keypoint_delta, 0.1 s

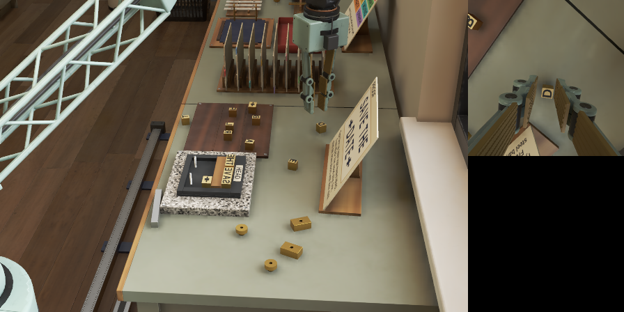R 200 853 1693, -2 100 -2, 90 2 44, 29. Base. Camera 923, -1 51 86, 100 2 0

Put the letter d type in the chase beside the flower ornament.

R501501502505501503505499504 B500500500
